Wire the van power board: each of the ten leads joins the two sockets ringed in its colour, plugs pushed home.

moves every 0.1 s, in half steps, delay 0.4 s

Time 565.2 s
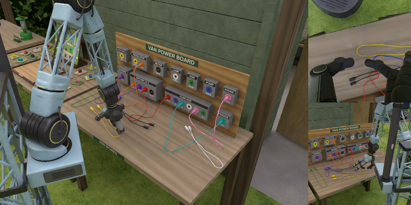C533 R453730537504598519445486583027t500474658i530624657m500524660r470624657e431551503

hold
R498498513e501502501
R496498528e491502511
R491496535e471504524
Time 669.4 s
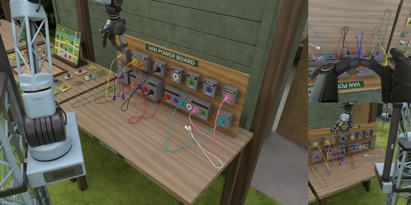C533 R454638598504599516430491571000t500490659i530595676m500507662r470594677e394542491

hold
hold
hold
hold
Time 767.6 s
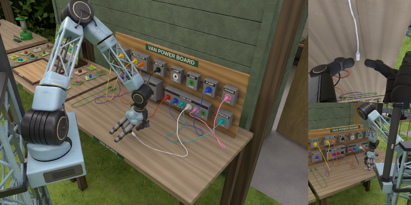C533 R477737538481597516418493444026t500474657i530625657m500523660r470624657e420578541

R498530504
R501526501
R500520500
R500512500
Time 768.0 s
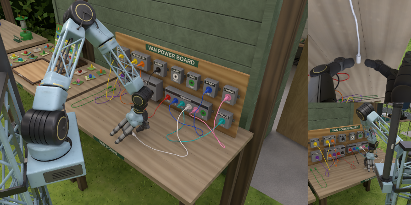C533 R476741539481597515418493443026t500474657i530625657m500523660r470624657e421581544

R499506499
R499504499t500500501
Rt500499502
Rt500504502m500497500
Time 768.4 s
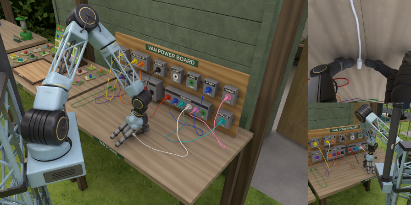C533 R477746540481597515418493443025t500475657i530625657m500523660r470624657e423586546

Rm500495500
Rt500504501
Rt500503501m500495500
Rt500503501m500495500
Rm500495500
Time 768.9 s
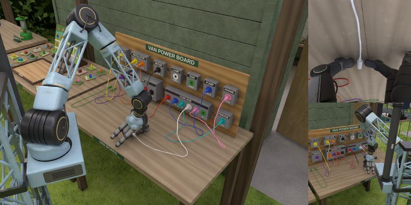C533 R477747540482597516418494443023t500476657i530625657m500522660r470624657e423586546

Rt500503501m500495500
Rt500503501m500495500
Rt500499500m500498499
Rt500502499i500498502m500495497r500498502
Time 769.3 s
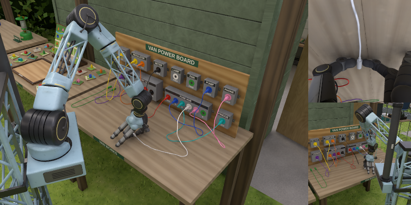C533 R477747540482597516418494443013t500479657i530625657m500516660r470624657e423586546

Rt500504497i500494505m500491494r500494505
Rt500506498i500490508m500490494r500490508
Rt500506498m500489495r500491507
Ri500492506m500490495r500492506
Rt500506498i500492506r500492505
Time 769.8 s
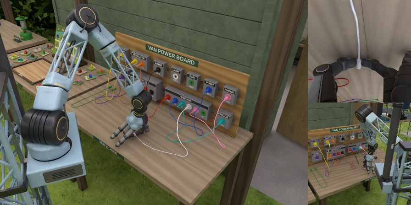C533 R477747540482597516418494443010t500480657i530624657m500513660r470624658e423586546

Rm500489495r500492505
Rt500507498i500492506r500492505
R500496500t500512495m500481489r500493504
R500486500t500519489i500492506m500471478r500494503
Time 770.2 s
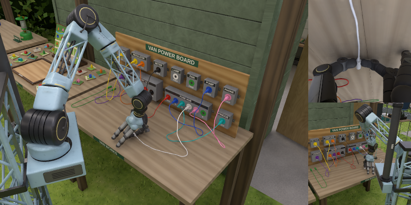C533 R476747540481597515418493443007t500481656i530618662m500512659r470614666e423586547

R500466500t500522486i500492505m500467474r500495502
R499444499t500521487i500493505m500468475r500494503e476458473
R499422499501504501500t500518490i500492505m500471480r500492504e465448464
R501404501498510504500t500514492i500492505m500476484r500491504e458440454
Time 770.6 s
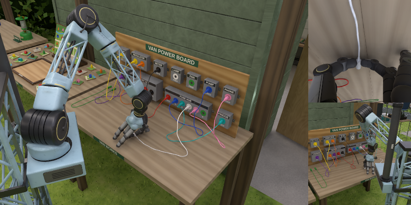C533 R476746540481597515418492443007t500482657i530616665m500512660r470605672e423586547

R510396508494524511500i500496502m500477485e453456467
R523398519491540519500t500516491m500474482r500497501e468480486
R538406533489552526500t500519488i500500499m500469477r500501500e496498498
R552414542490558531500t500521486i500499500m500467474r500502499
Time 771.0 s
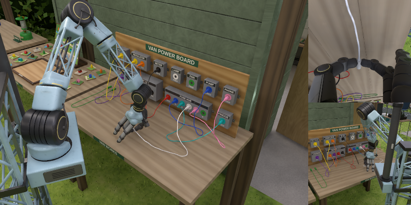C533 R476735539481597516417493444006t500483657i530607671m500512660r470597675e418577541

R559420547493562534500t500522486i500497501m500465473r500502499
R564426553497564535500i500495502
R567430555501564534500
R570432556506562533500i500495502m500465472r500501500e562512497
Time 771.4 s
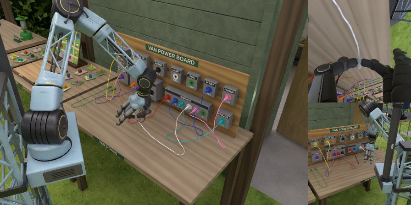C533 R480714543474595516407480468006t500483657i530602673m500512660r470592677e412571536

R571436557510562532500e563512494
R574444563513562532500e561510490
R573454566516558529500e554510491
R570464568516546521500e545516496
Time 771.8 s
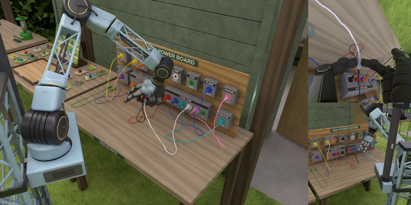C533 R493698554462588528410458512006t500483657i530597675m500512661r470594677e422573536

R568476568512530513500
R561488564507516507500
R551496556
R542498546
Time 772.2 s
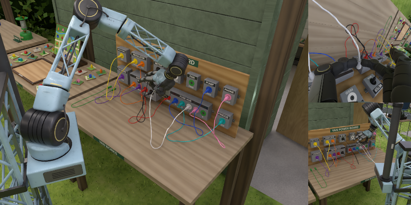C533 R508686568461577550434438544006t500483657i530595676m500512660r470595677e434575535

R534500537
R526500528
R516500518
Rt500519488i500498501m500468476r500498500
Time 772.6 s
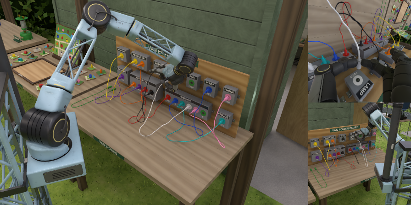C533 R520682581464572559445432549006t500483657i530595676m500512660r470595677e442580536

Rt500516490i500494503m500472480r500495502
R500500500t500513493i500492503m500477485r500493503
Rt500510495i500495502m500482489r500496502
Rt500510494i500501500r500500499
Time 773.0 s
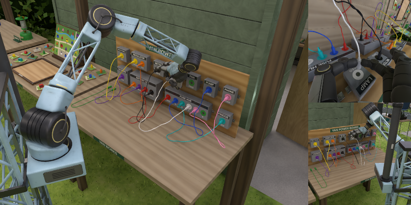C533 R526682587464572559445432549006t500483657i530595676m500512660r470595677e446584538

Ri500504498r500504498
hold
R506498503501502499500i500503498r500504499
R510498505
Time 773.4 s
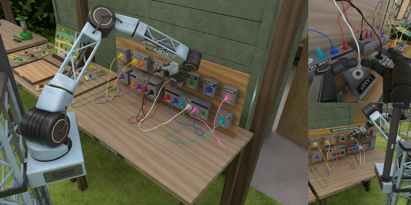C533 R526682588464572560445432549006t500483658i530588679m500512661r470589679e446584538

R510496505
R508498506
R508498509499502499500
R508500509
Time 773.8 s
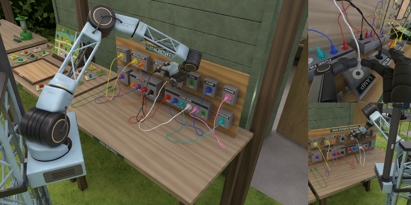C533 R526682588465572560445432549006t500482658i530592677m500512661r470592677e446584538

R505500509
R505502509
R505502509
R504504507i500501500r500501500
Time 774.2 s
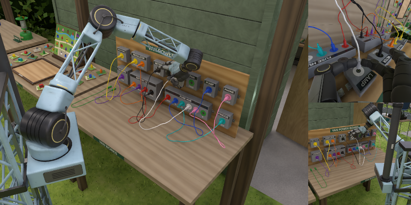C533 R529682589466572560445433549006t500482658i530593676m500512661r470594677e447585538

R505502509
R505500509e504510507
R508498509e504510507
R511498512t500513493m500478486r500500499
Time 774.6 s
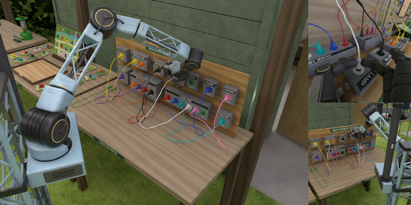C533 R530682591466572560445433550006t500482658i530593676m500512661r470594677e447586538

R511500512t500515491m500475483
R512500513t500517490m500472480
R512502516t500519488m500469477
R512502513t500521486m500467473
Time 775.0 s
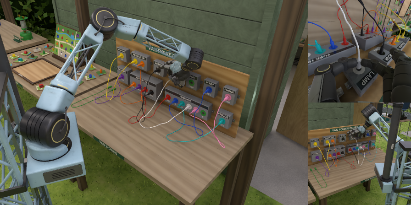C533 R531682593466572560445433550006t500482658i530594676m500512661r470595677e448588539

R515500516t500522485m500465472
R503502503500500500500
hold
hold
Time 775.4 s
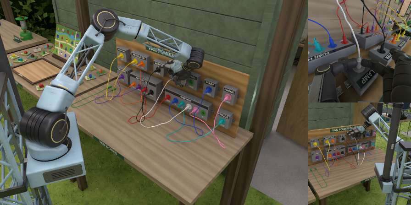C533 R532682594466572560445433550006t500483657i530594676m500512660r470595676e449589540

hold
hold
hold
R503500500
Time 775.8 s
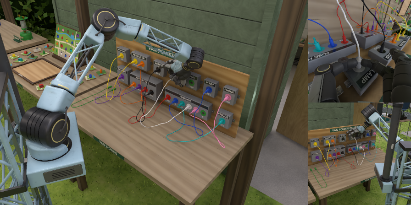C533 R532682594466572560446433550006t500483657i530594676m500512660r470595676e449588539

R501500499
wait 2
R501502501t500512493m500480488
Rt500500499m500499500
Rt500499500m500500501
R503502503t500499500m500501500
Rt500499500
R499502499t500499500i500502499m500500499r500502499
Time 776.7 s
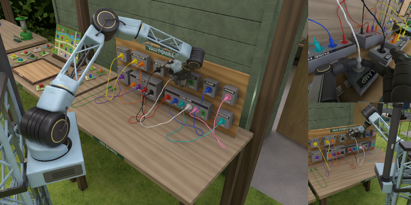C533 R532682594466572560445433550006t500483658i530594676m500512661r470595676e449588539

R484502482t500495500i500504498m500504499r500504498
R465500462t500494500i500515492m500505499r500516491
R445496437t500496501i500520489m500505499r500520488
R433490418t500499500i500520488m500502499
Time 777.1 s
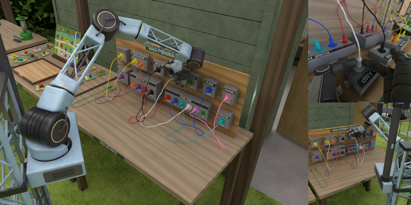C533 R532682594466572560445433550010t500481657i530594676m500515661r470595676e449589539

R437474404t500498500i500516489m500504500r500511492e453440467
R444458400t500497500i500510492m500504500r500508495e455438460
R438450405t500498500i500506494r500506496e451434452
R424458420497496500500i500503497r500506496e441434451
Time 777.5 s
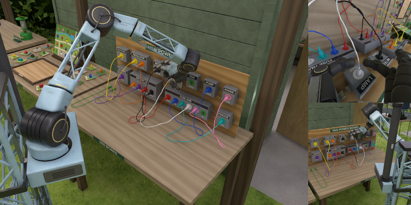C533 R524682585466572561445433550019t500476658i530610668m500519660r470611667e444583537

R405484464494494497500i500504496r500503497e425448465
R399510505493492495500i500505496r500505496
R431516517e454474479
R476506506i500504496r500503497e496476469
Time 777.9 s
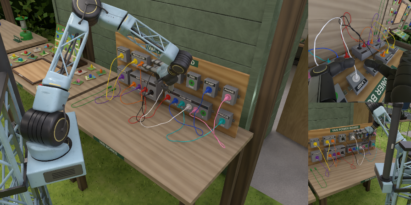C533 R510674565467572561445433550025t500475657i530621661m500523660r470622660e434569529

R502500496i500501499r500501499e519476461
R501498499499500501500e522476461
Re519478461
Re517480463
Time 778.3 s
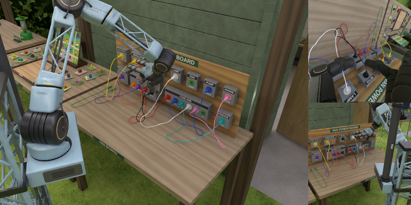C533 R494675564467575558442436549026t500474657i530624658m500524660r470624657e420560522

Re519482464
Re519484464
Re519486467
Re519486467
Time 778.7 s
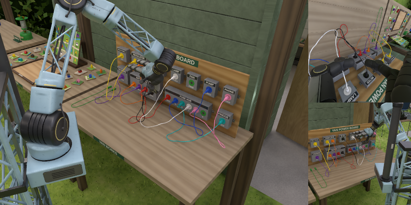C533 R494675564466575557442436550026t500474657i530625657m500524660r470625657e424555514

R480506508497498497500t500503500m500497500e503486473
R436522528493492493500t500505500m500495500e471484483
R397534545491488490500e445486493
R386538550486488488500m500496500
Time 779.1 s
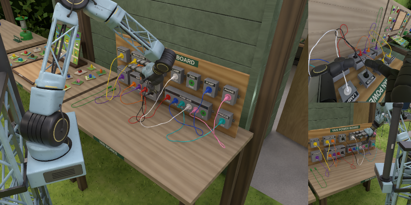C533 R494674564467575558442436550026t500474657i530624657m500524660r470625657e427552507

R389536547488488487500t500499500m500499500
R390536546488486487500t500503498i500498502m500492496r500497502
R389538544488486487500t500499500i500500499m500499500r500499500
R389538547488486487500r500501499
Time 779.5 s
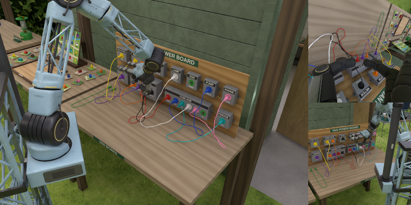C533 R479680570467579552436441549017t500478657i530624657m500519660r470625657e423549503

R389536547489488485500t500507498i500498501m500491496r500498502
R389536547489488485500t500500501i500503497m500501501r500501499
R389538547491486484500t500503499i500504496m500497499r500500501e431512522
R389538547491486484500t500499501i500503497m500506503r500502498
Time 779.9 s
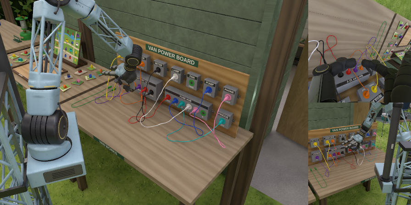C533 R456688580471586541426453547012t500479657i530623659m500515659r470623658e410547503

R389538547491488484500i500503497
R390536546491488484500i500503497
R390538546491486484500i500504497e442524526
R389538547491486484500e465520524
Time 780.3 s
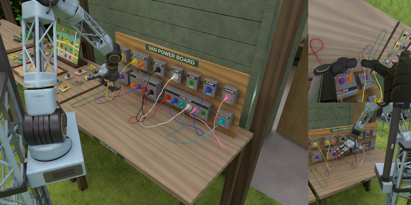C533 R433696590478592532417465543008t500481657i530619662m500513658r470624657e397548507

R392536547492488485500e463524525
R389536547494488484500i500505496e435536530
R389540547495488486500i500505496e411548533
R390544546495490488500e408556533
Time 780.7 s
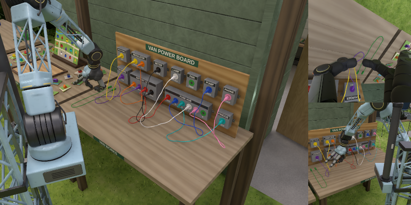C533 R409705600486596523409479536012t500481657i530617663m500517660r470625657e382553513

R402554541496492490500e435554535
R419570536499494493500i500502498e457554542
R442578526500496497500e477552546
R465576515e488546543
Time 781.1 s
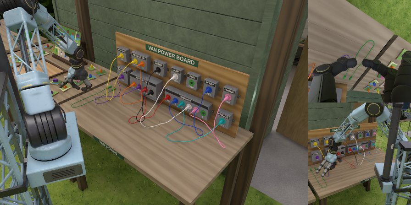C533 R386713611496598517405491529013t500481657i530623658m500517660r470625657e369561519

R484564506500500500500e497536535
R494548503i500503497
R500530500
R501512499
